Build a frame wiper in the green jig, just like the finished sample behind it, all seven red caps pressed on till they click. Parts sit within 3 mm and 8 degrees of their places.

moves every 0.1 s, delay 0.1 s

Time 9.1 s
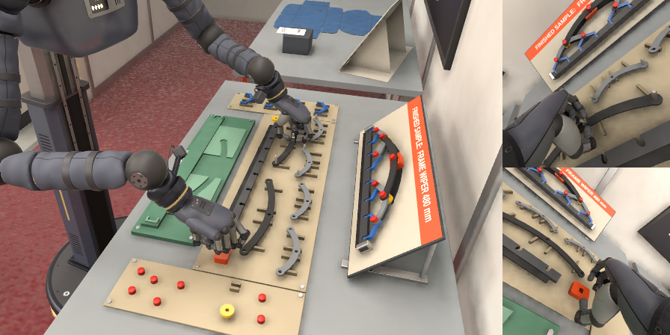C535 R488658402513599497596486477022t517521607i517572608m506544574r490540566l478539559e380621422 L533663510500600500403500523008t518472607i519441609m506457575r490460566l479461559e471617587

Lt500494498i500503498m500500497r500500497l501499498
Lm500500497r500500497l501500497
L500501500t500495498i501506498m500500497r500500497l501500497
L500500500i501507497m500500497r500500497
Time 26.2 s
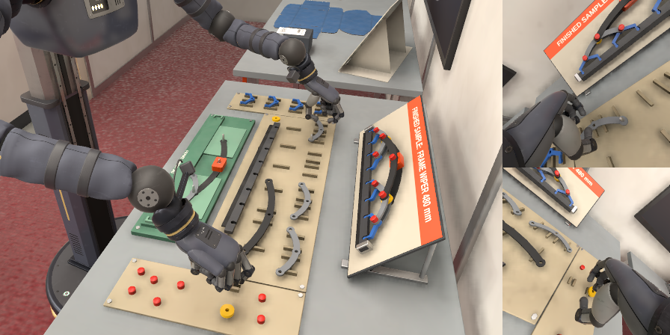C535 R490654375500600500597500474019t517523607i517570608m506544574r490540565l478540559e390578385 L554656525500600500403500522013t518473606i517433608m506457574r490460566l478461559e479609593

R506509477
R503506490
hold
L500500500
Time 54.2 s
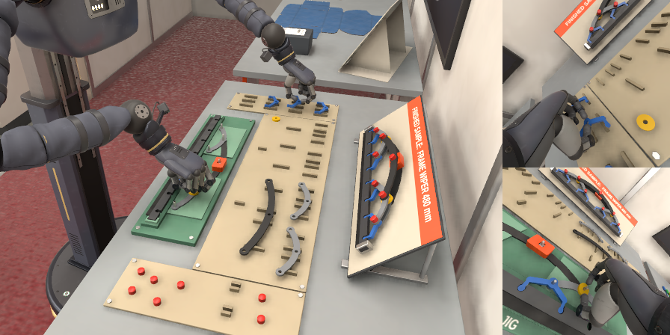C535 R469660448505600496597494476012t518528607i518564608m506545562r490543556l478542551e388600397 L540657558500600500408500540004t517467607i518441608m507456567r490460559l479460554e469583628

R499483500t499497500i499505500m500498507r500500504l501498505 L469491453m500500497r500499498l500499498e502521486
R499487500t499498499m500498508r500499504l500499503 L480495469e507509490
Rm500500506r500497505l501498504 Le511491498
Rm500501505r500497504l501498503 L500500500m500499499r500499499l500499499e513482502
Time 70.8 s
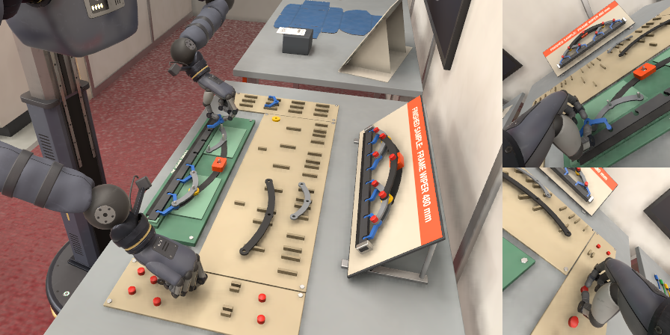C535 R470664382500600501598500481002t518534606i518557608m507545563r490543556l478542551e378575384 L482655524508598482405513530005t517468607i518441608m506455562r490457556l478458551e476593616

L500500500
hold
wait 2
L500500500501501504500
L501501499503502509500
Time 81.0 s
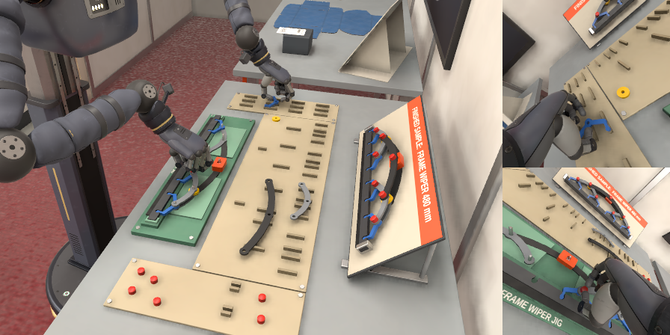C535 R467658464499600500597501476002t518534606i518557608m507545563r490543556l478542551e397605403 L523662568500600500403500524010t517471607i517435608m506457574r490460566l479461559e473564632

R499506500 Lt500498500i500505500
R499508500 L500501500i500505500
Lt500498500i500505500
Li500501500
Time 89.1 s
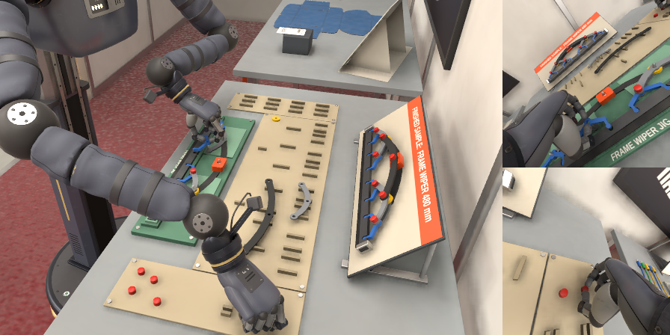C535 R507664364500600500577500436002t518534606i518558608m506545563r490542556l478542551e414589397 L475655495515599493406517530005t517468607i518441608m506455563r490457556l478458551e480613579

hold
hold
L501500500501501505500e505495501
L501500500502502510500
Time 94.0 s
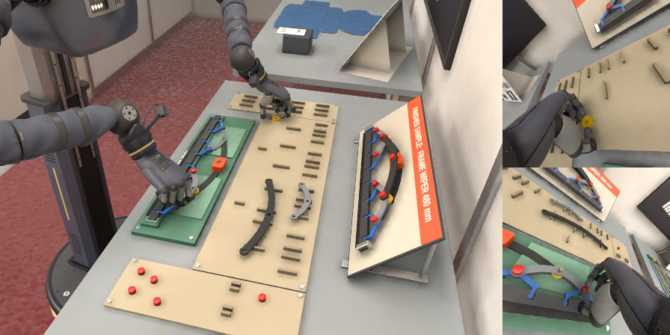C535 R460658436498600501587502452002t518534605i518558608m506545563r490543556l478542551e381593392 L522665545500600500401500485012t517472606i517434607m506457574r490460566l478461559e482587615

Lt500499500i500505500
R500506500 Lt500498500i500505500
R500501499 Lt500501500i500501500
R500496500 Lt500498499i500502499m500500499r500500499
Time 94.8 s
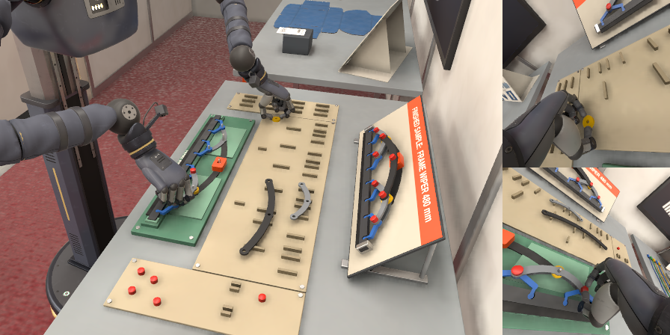C535 R460658436498600501587502452002t518534606i518558608m506545563r490543556l478542551e381593392 L522664544500600500401500485009t518471607i518437608m506457571r490460563l479461557e482587615

Lm500500497l501499498
Rt500503499i501495497 L500500500m500500497r500500497l500500498
R500501500t500501500i500498499 L500495500m500500497l500500498
R500502500t500499500i500501500 L498487498500501500500m500500497r500499497l500500498
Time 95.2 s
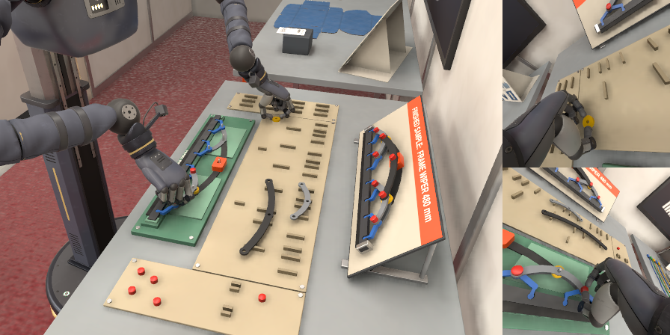C535 R460658435498600501587502452002t518534606i518558608m506545563r490543556l478542551e381593392 L522664544500600500401500485009t517471607i518437608m506457568r490460560l479460554e482587615

Rt500498499i500503500 L487479488500504500500
R500499500t500496501i499504500 L474476476500507500500m500500497r500499498l500499498
R499494500t500495500i499506500m500500501 L463481466500511500500e506510486
R499490497500499500500t500497500i499505500m500499505r500498503l500499501 L456487460500513500500m500499498r499499499e507517478
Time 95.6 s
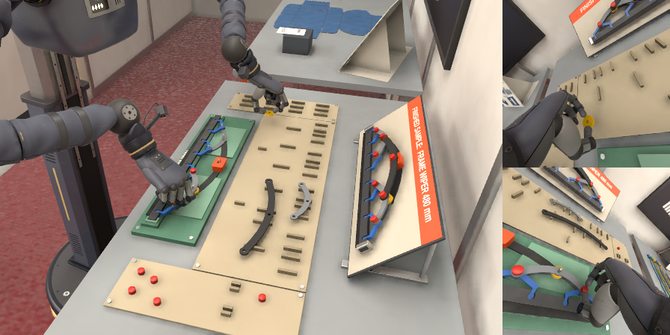C535 R460657436498600501587502452008t518530606i518562608m506545563r490543556l478542551e381593392 L512655535500600500400500495009t517471607i518437608m506457564r490459557l479459552e484588613

R497488483500497500500t500499500m500498507r500498506l501498505 L454492457500514500500e505523472
R494488467500496500500m500498508r500499504l500499504 L454496457500513500500e503526467
R490492454500495500500m500500506r500500503l501499506 L456499460500512500500m500499499r500499499l500499499e501526466
R487497447500493499500m500501504r500500502 L461502465501511500500e500524468
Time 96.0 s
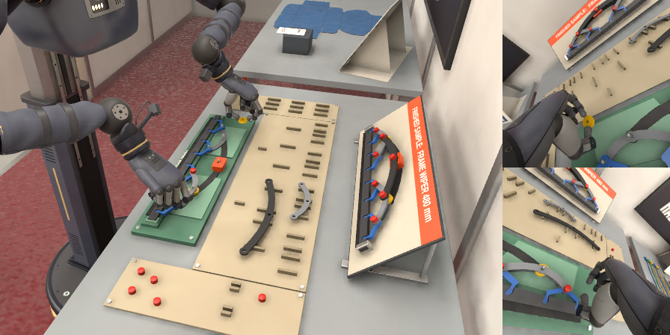C535 R458653426498600500590502456010t518529606i517565608m506543571r490541561l478540555e376586388 L495652519500600500401500513010t517471607i518437608m506456563r490458557l478459551e485596603

R487500444500492499500l501499504 L472505475500509501500
R488502444500493499500r500500502l500500502 L483506484500506501500
R489504445500493499500m500500501r500500502 L492504493
R488507447500493499500l500500501
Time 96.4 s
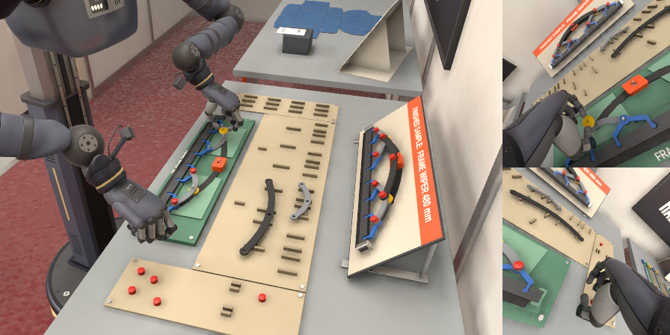C535 R452654398499600500594501467010t518529606i517565608m506544574r490541564l479539559e362568384 L484654509499600501403499524010t517471607i518437608m506455562r490457556l478458551e485604592

R489508452500494499500r500500502 L500500500
R491509460500495499500
R494510472500497500500r500499501
R496509483500498500500
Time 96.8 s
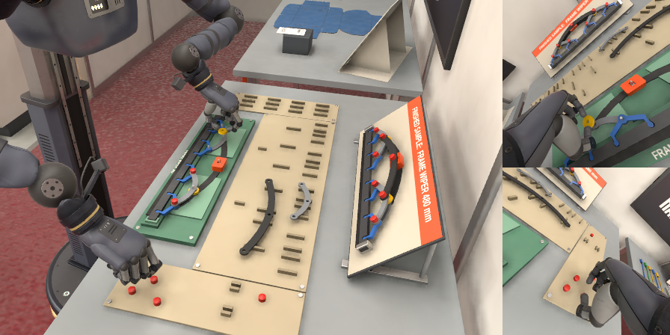C535 R449657382500600500597500474010t518529606i517565608m506543574r490541565l479539560e359564384 L484654508499600500403499524010t517471607i518437608m506455562r490457556l478458551e484604592

R499505493
R500502498
hold
hold
hold
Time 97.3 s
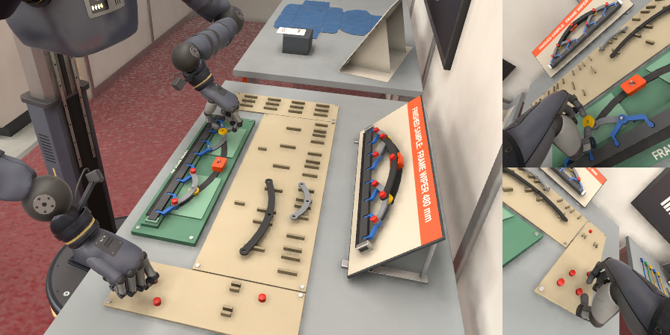C535 R448659379500600500597500475010t518529606i517565608m506543574r490540566l479539560e360564384 L484654509499600500403499524010t517471607i518437608m506455562r490457556l478458551e484604592

hold
hold
R500500501
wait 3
L500502501500500499500
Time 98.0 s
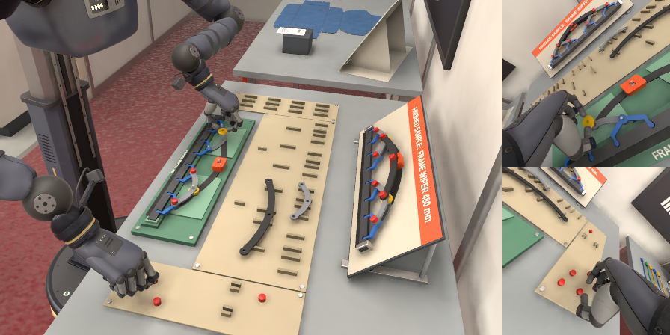C535 R448659379500600500597500475010t518529606i517565608m506543574r490540566l479539560e360564384 L484654509499600500403499524010t517471607i518437608m506455562r490457556l478458551e485604592

L500504501
L500506501
L500507500
L500508500
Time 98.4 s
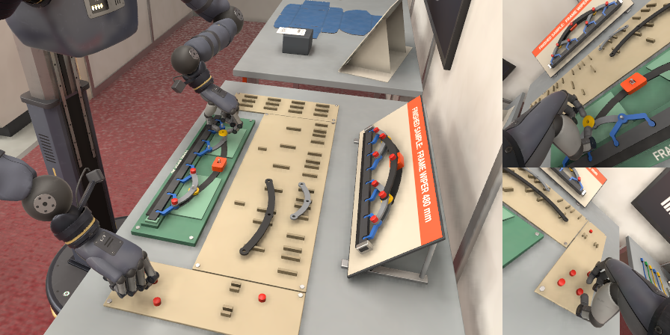C535 R448659379500600500597500475010t518529606i517565608m506543574r490540566l479539560e360564384 L484656509500600500403500524010t517471607i518437608m506455562r490457556l478458551e484605592

L500509500
L499509500
L499507500
L500504501
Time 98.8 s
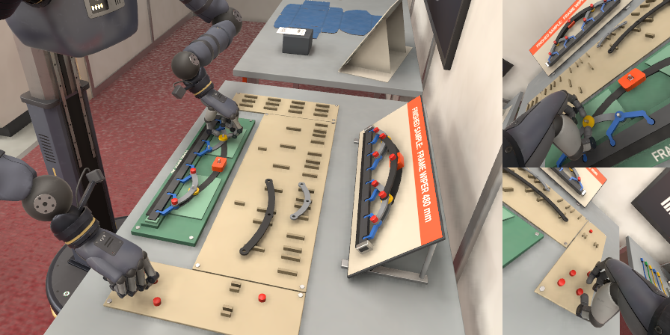C535 R448659379500600500597500475010t518529606i517565608m506543574r490540566l479539560e360564384 L484660509500600500403500524010t517471607i518437608m506455562r490457556l478458551e483606592

hold
hold
L500500500
Lt500495497i501505498
L500499500t500498499i500502499
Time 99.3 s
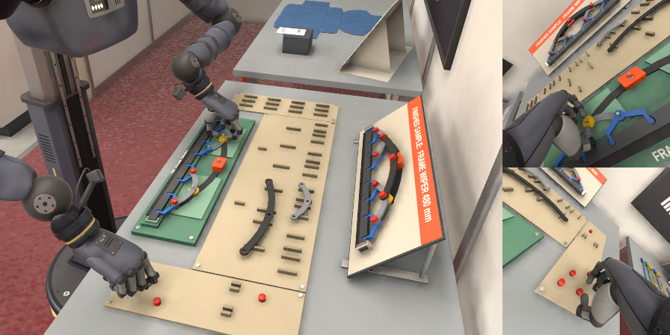C535 R448659379500600500597500475010t518529606i517565608m506543574r490540566l479539560e360564384 L484661509500600500403500524010t517471607i518437608m506455562r490457556l478458551e483606592

Lt500501500i500499500
L500499500t500503500i500498500
L500497500t500504500i500496500
L500489500t499505500i499494500m500501503r500501502l500501502
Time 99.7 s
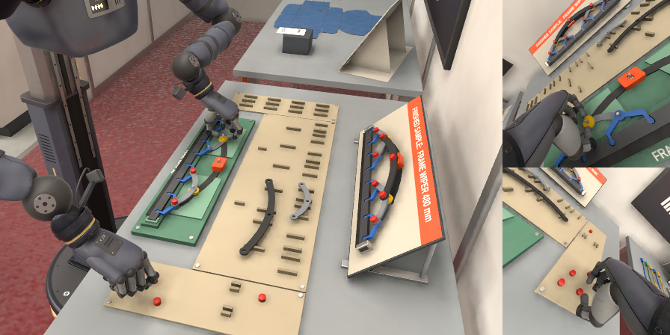C535 R448659379500600500597500475010t518529606i517565608m506543574r490540566l479539560e360564384 L484660509500600500403500524012t517473607i518435608m506455562r490457556l478458551e483606592

L503481497t500499500i500499500m500502507r500501504l500501503e507495497
L514480482t500498500m500502508r500503505l501502506e513495484
L527484465m500501507r500501506l501501503e516497469
L536490454m500499505e515499461
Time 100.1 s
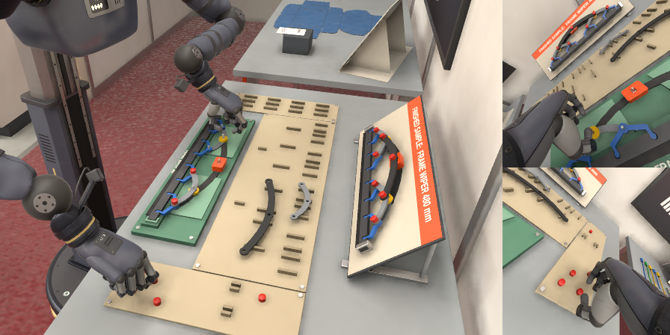C535 R448659379500600500597500475010t518529606i517565608m506543574r490540566l479539560e360564384 L488653504500600500403500524013t517473607i517433608m506457570r490460560l478460555e486604589

L539494450r500499503l500500502e513498458
L539497449m500499502r500500502e511496456
R500499501 L539499449m500500501r500500502e509495455
L539501450l500500502e506494455
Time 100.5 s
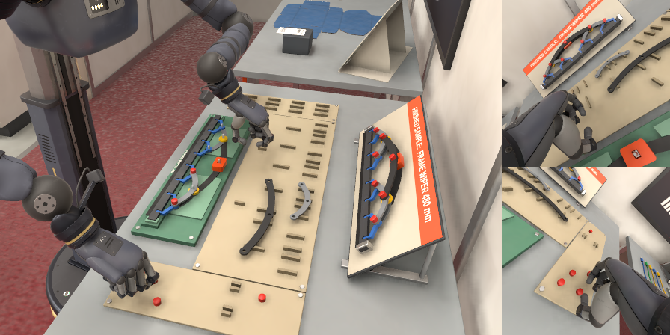C535 R448659379500600500597500475010t518529606i517565608m506543574r490540566l479539560e360564384 L505651482500600501403500524013t517473607i518433608m506456574r490460565l478460557e492603571

L540503450r500500501e504492454
L540504449e501490452
L539505450l501501501e497488449
L536507454e493487450
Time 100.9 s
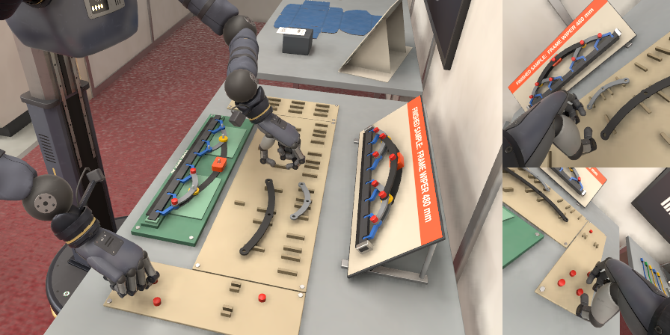C535 R448659379500600500597500475010t518529606i517565608m506543574r490540566l479539560e360564384 L525653457499600501403499524013t517473607i518433608m506456574r490460566l478460559e493598544

L532509460e489487453
L523510471e489489463
L514510483499500499500e493490475
L507506493
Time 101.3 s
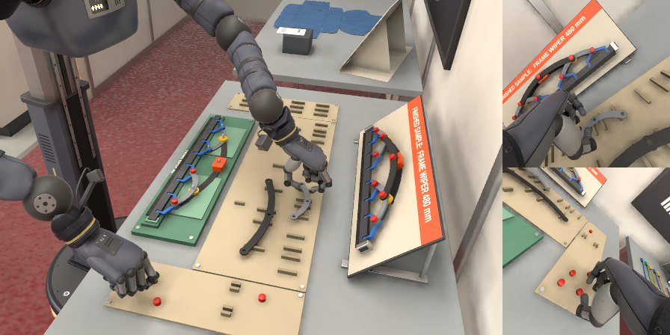C535 R448659379500600500597500475010t518529606i517565608m506543574r490540566l479539560e360564384 L534656445499600501403499524013t517473607i518433608m506456574r490460566l479461560e490594529

hold
L500501501
hold
hold
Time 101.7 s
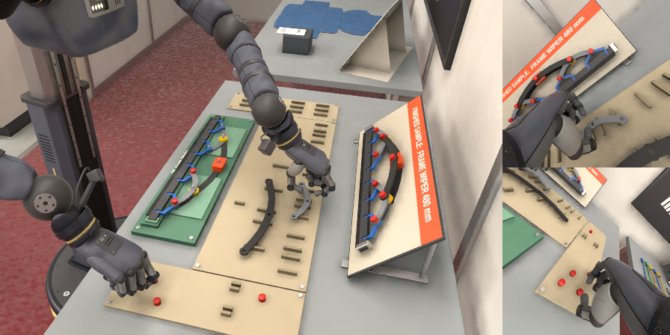C535 R448659379500600500597500475010t518529606i517565608m506543574r490540566l479539560e360564384 L536657444500600500403500524013t517473607i518433608m506456574r490460566l479461560e489592526

hold
L500506500
L500511500e498500496
L500512500e499498497
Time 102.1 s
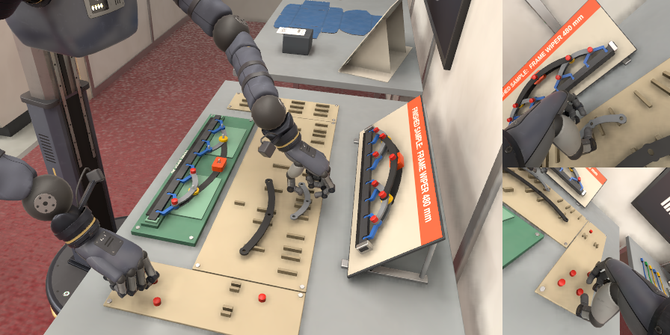C535 R448659379500600500597500475010t518529606i517565608m506543574r490540566l479539560e360564384 L535659444500600500403500524013t517473607i518433608m506456574r490460566l479461560e489592526

L501510500t500496500i500504500e499498496
L500507500t500495500i500505500e500498498
Li500505500e501497499
L500501500i501505500
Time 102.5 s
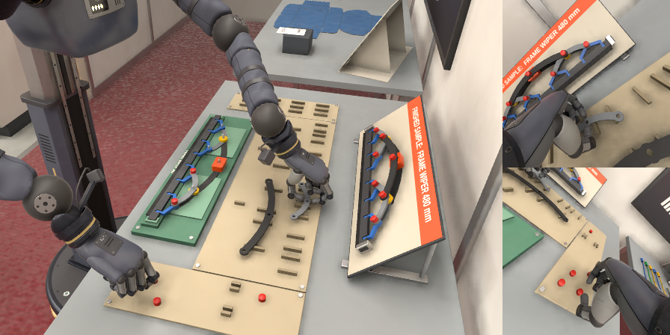C535 R448659379500600500597500475010t518529606i517565608m506543574r490540566l479539560e360564384 L536663444500600500403500524007t517469607i518437608m506456574r490460566l479461560e489592524

Li501505500
R500500500 Lt501499500i501505500
L500500501t501501499i500502499
Lt501498498i500503498m500500498r500500498l500500498
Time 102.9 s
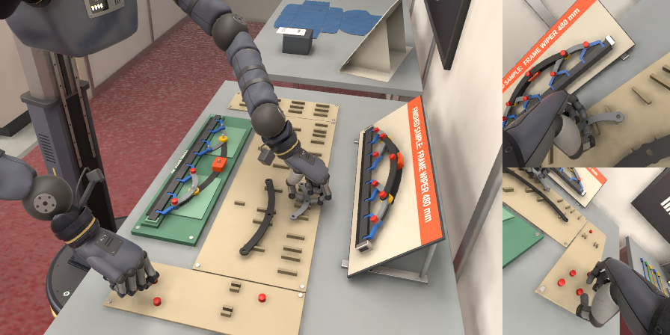C535 R448659379500600500597500475010t518529606i517565608m506543574r490540566l479539560e360564384 L536663443500600500403500524005t517468607i519441609m506456574r490460566l479461560e489591524

Lm500500497r500500497
Lt500495498i501504498m500500497l500500497
Lm500500497r500500497
L500500500m500500497l501499498
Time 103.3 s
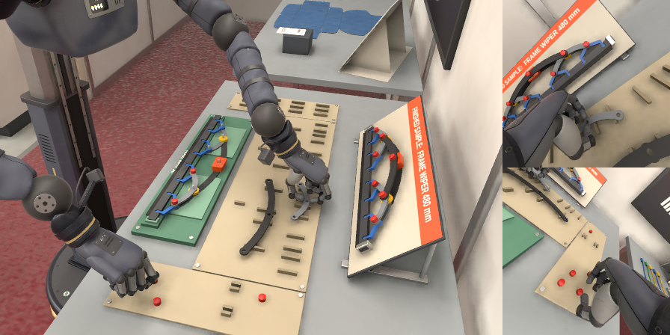C535 R448659379500600500597500475010t518529606i517565608m506543574r490540566l479539560e360564384 L536663444500600500403500524004t518468606i518441608m506456571r490460563l479461557e489591524

L500494500m500500497r500499498l500499498
L499488502
L490482513t500495497i501506497m500500497r500499497l500499498
L479479527
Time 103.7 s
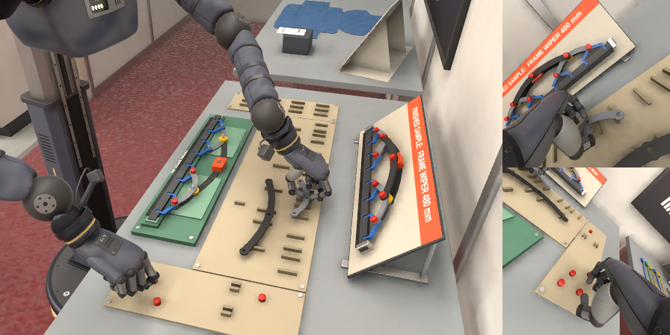C535 R448659379500600500597500475010t518529606i517565608m506543574r490540566l479539560e360564384 L535659444500600500403500524004t518467606i519441608m507456568r490459561l478460555e490591526

L470483540t500494497i501508497m500500497r500499497l500499498e520504551
L464488548500501501500e516505554
L460493552m500499498r499499498l500499498e509507554
L459496552e504507550
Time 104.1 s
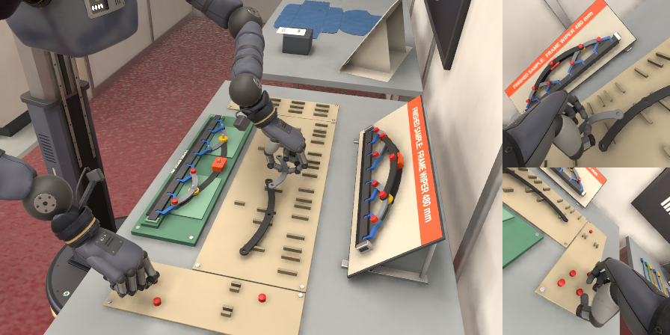C535 R448659379500600500597500475010t518529606i517565608m506543574r490540566l479539560e360564384 L521653462500600499403501525004t518467607i518441609m507456564r490458558l478459553e498593546

L459498551e500507547
L459499551501501501500e497506545
L459501552e495504544
L459503552e493503543
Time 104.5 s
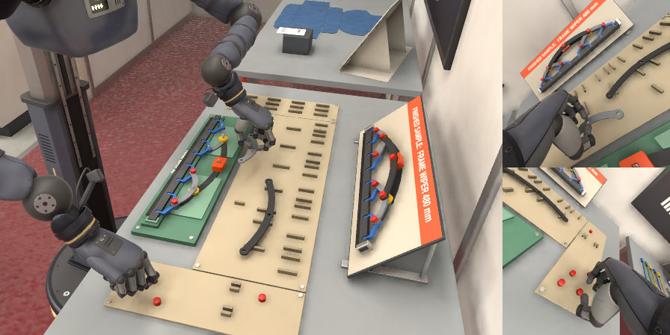C535 R448659379500600500597500475010t518529606i517565608m506543574r490540566l479539560e360564384 L501651487500600499403500525004t518467607i518441609m507455563r490458557l478458551e497596572

L462505549e491503540
L466506544500501501500e489503536
L473507533e490502527
L482508522
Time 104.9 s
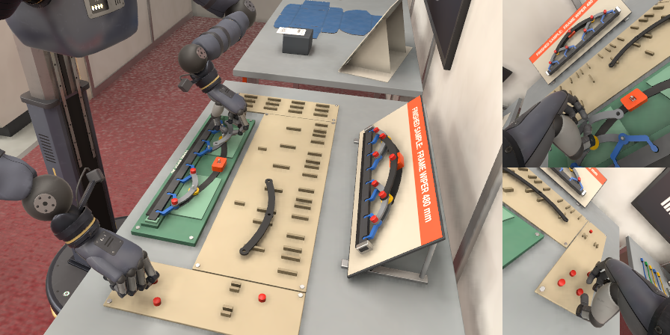C535 R448659379500600500597500475010t518529606i517565608m506543574r490540566l479539560e360564384 L487653504500600499404500526004t518467607i518441609m507455563r490458557l478458551e494597585

L491506511
L497503503501500501500
hold
hold
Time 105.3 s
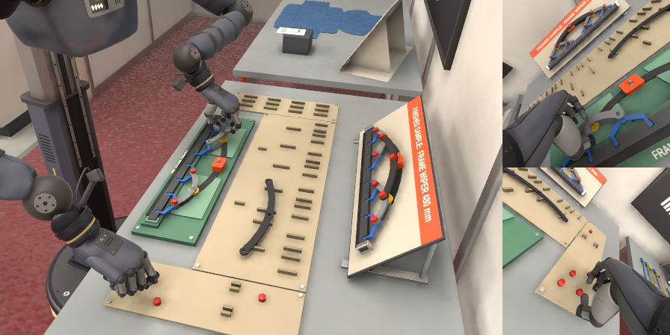C535 R448659379500600500597500475010t518529606i517565608m506543574r490540566l479539560e360564384 L484655508499600500404499526004t518467607i518441609m507455563r490458557l478458551e491598590

hold
R500505500 L500500501500502497500
R500511500 L499501501500504495500
R500512500 L499502501500503497500
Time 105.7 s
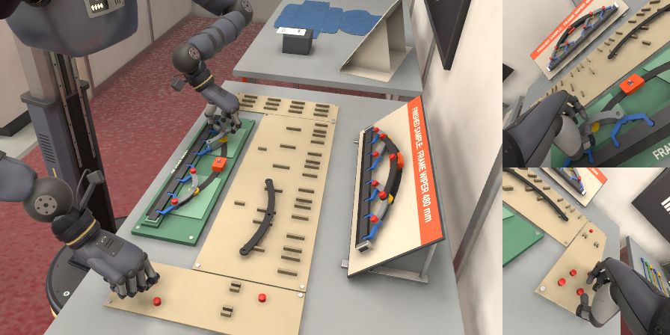C535 R448661379500600500597500475010t518529606i517565608m506543574r490540566l479539560e360565384 L484655508502600500404502528004t518467607i518441609m507455563r490458557l478458551e491598589

R500510499t500504500i501496500 L500502500500501499500
R500506500t500505500i501495500 L500504500
R500503501 L500506500
Ri500495500 L500508501
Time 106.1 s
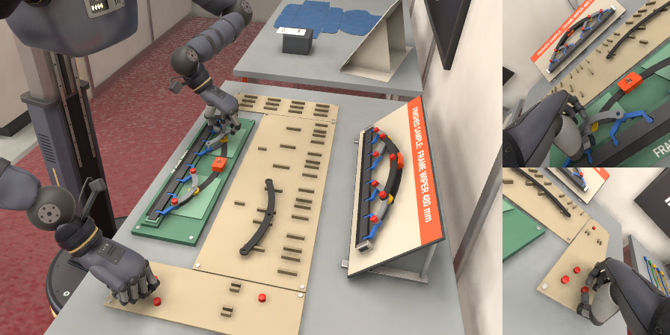C535 R448664379500600500597500475005t518533606i518561608m506544574r490540566l479539560e361567384 L484657508503600500405503530004t518467607i518441609m507455563r490458557l478458551e491598590

Rt500501500i500495500 L500509501
Ri500498500 L500506500
Rt500499499i500499499
Rt501502498i501497498m500500497r500501498l500500498
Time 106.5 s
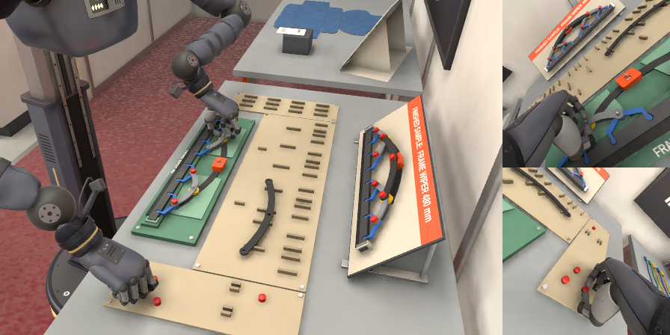C535 R448664379500600500597500475003t518533607i518559608m506544574r490540566l479539560e361568384 L484660508503600500405503530004t518467607i518441609m507455563r490458557l478458551e490599590

Rt500502498i500498498r500500497 L500500500
Rt500504499i500496499m500500497l501500497
Rm500500497r500500497
Ri501496499m500500497l501500497 Lt499496498i501506496m500500499r500499499
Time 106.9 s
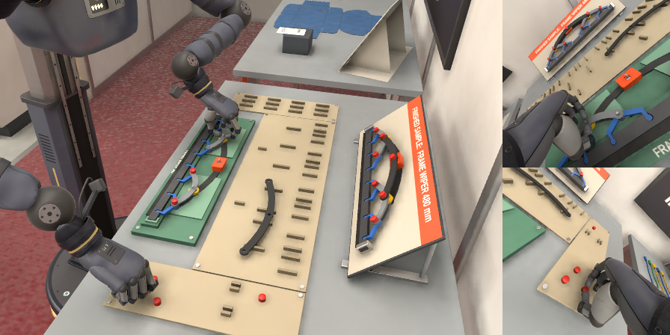C535 R448664379500600500597500475002t518534606i518558608m506544571r491540563l479539557e361568384 L484660508503600500405503530004t518467607i518441609m507455563r490458557l478458551e490599590

Rt500504498i501495498m500500497r500501498 Lt500499499i501502499m500500499r500500499
Rt500505498m500500497r499501498 L500499500t500501500i500499500m500500501r500501500
Rm500500497r499501498l500501498 L500498500t500503500i500498500m500500501r500500501
R500500500t500506498i501494497r499501498 L500497500t500504500i499496500
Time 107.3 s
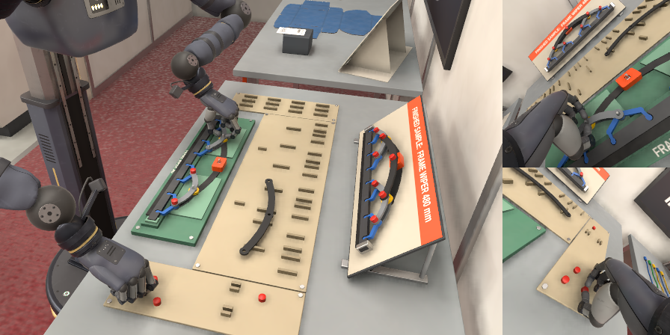C535 R448664379500600500597500475002t518534606i519558608m506544566r490541560l479539554e361567384 L484659508503600500405503530006t518468607i518440609m507455564r490458557l478458551e490599590

R500494500m500501498r500501498l500501498 L500492500t500507501i499491500m500501503r500500502l500501501
R501488502 L501487496t499504500i499493499m500500506r500503503l501502505
R505482518t501507497i501493497m500501498r500501498l500501498 L507484480m500500506r500502506l500501503e509498481
R508481536 L513485462500499500500m500500506l501501505e512501464
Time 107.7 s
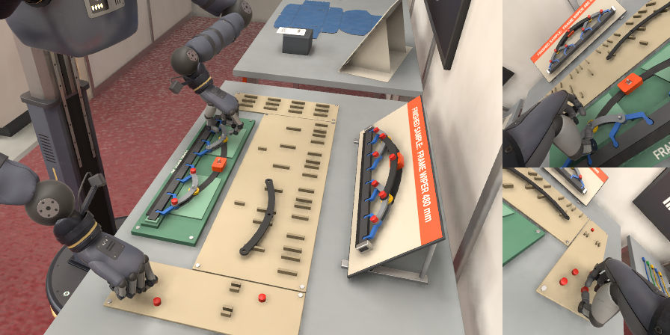C535 R449660382500600500597500475002t517534607i518558608m506545564r490542558l479541552e360566384 L485654505503600500405503530015t517474607i517432608m507456569r490460560l478460555e492598587

R512484548 L519489448500499501500m500501505r500500504l500501504e510503452
R514489555e510511500 L522495442500499501500r500499503e506503448
R515493559e516517500 L523498440500498501500r500500502e503501447
R515494560 L522499440r500500502l501500501e500499446
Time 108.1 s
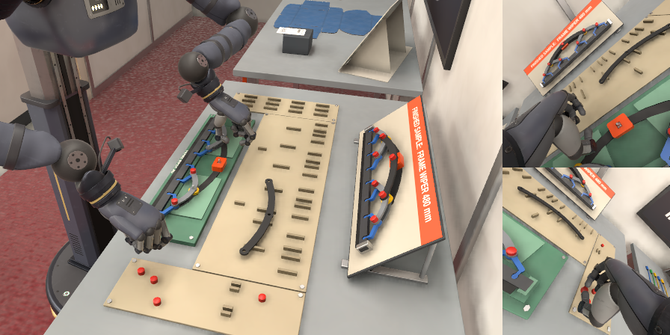C535 R455654405500600500597500475002t518534607i518557608m506545563r490542557l478541551e364570384 L495652481502600500404502528015t517474607i517432608m507457574r490460565l478461559e495599565

R514495560m500500499r500501499l500501499 L522501440500499500500e497497447
R514496560 L522502440500499500500e494495447
R514498560 L522504440499499501500e490493446
R514499560 L522505441499498500500
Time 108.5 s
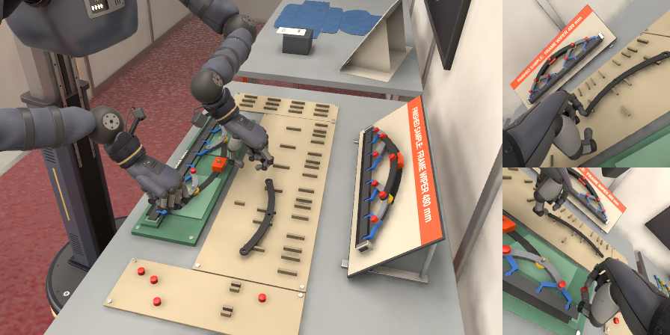C535 R460653432500600500597500475002t518534607i518557608m507545563r490543556l478542551e376584387 L504653454500600501403500526015t517474607i517432608m507457574r490460566l479461559e493597541

R515499560500499500500 L521507446499498500500e485485447
R515499560 L518509453e484482451
R514499560 L514509466e484487463
R514500560 L508509479
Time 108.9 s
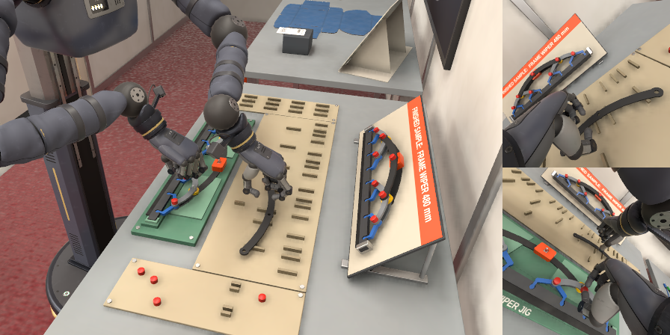C535 R466652454500600500597500476002t518534607i518557608m507545563r490543556l478542550e388597395 L512656435500600501403499524015t517474607i517432608m507457574r490460566l479461559e488592523

R514502560e542531541 L505506491
R514503560e540526544
R514503554e534521544 L501500501
R511504547e526516540
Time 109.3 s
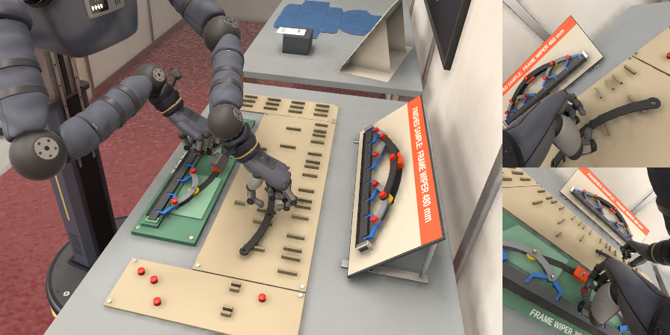C535 R472653480500600500597500476002t518534607i518557608m507545562r490543556l478542550e406611413 L513658432500600500403500524015t517474607i517432608m507457574r490460566l479461559e484590517

R507505534
R505506522t500504498i501495497m500500501r500500501l501499501
R503504510m500500503r500499502l501499502
hold
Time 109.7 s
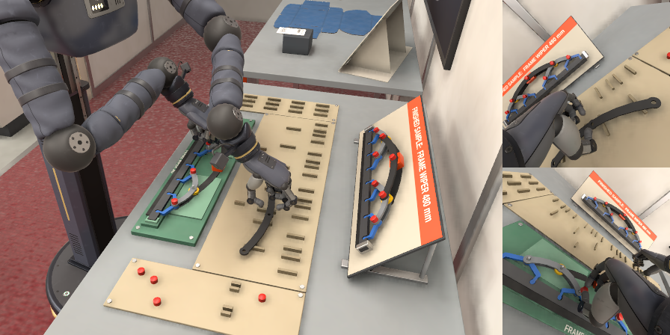C535 R475655494500600500597500476002t518534607i518557608m507545563r490543556l478542551e414616427 L513658432500600500403500524015t517474607i517432608m507457574r490460566l479461559e484590517

R499500500
Rt500504498m500499502r500499502l500499502
hold
hold
hold
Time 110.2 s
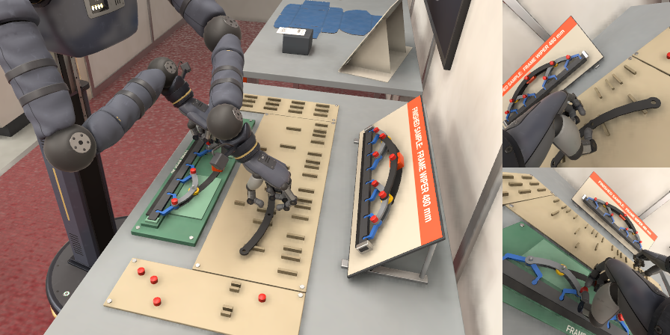C535 R475655494500600500597500476002t518534607i518557608m507544567r490541559l478540554e414617428 L513658432500600500403500524015t517474607i517432608m507457574r490460566l479461559e484591517

R501501500497500502500 L500505500500499500500
R501502500495500503500 L500510500
R500504500 L500512500
R500505500 L500510500t501496500i501504500
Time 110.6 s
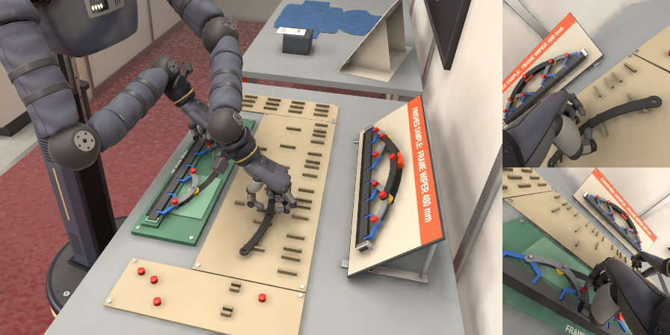C535 R475656494497600496597502476002t518534607i518557608m507544567r490541560l478540554e416617429 L513660432500600500403500523015t517474607i517432608m507457574r490460566l479461559e483591516

R500506500 L499506500t501495500i501505500
R500507500 L500503500
R500506501 Li500505500
R499508500 Lt500499500i500505500
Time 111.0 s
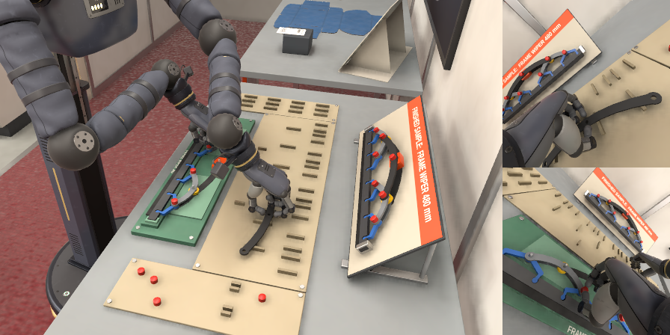C535 R475658494498600496597501476002t517534606i518557608m507544567r490541560l478540554e415617429 L513663432500600500403500523008t518470607i518437608m507457574r490460566l479461559e481592516

R500507500 Lt499498500i500505500
R500506500 Lt500499500i500501500
R500501500 Lt500499499i500502499r500500499
R500497500t501505499i501493497m500501499r500501498l500501499 Lt501498498i501503498m500500498r500500497l500500498
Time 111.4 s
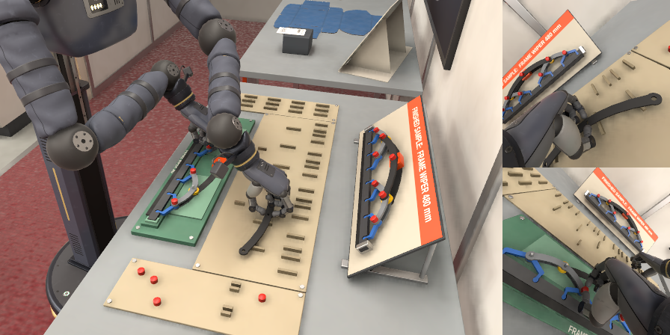C535 R475658494498600496597501476002t517534606i518558608m507544567r490541560l478540554e415617430 L513663432500600500403500524006t518469607i518440608m507457574r490460566l479461559e481592516

R500496500 Lm500500497
Rt501506498m500501498r500501498l501501498 Lt500496498i501505498m500500497r500500497l500500497
Lm500500497r500500497
Lt500495498m500500497l501500498
